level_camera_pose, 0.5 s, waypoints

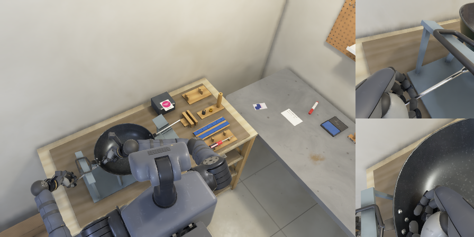R -355 1307 753, -73 55 -41, -8 53 84, 4, tips 17 33 106, 18 61 108, 6 43 74, -10 40 66, -22 39 60. L -488 1391 679, 64 77 4, 31 -21 -93, 0, tips 17 -41 105, 19 -56 107, 7 -45 63, -10 -43 56, -22 -41 51. Base. Camera 1478, 1 78 62, 100 -2 0
R411827438427555459492553584004t500500500i500500500m500500500r500500500l500500500 L378848420564577504531479407000t500500500i500500500m500500500r500500500l500500500 B500500500

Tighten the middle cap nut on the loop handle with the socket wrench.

R410827438426553459510569571004t500501500m499501500 L379847419564577505535476410001t504479487i509530466r500501499l501501501
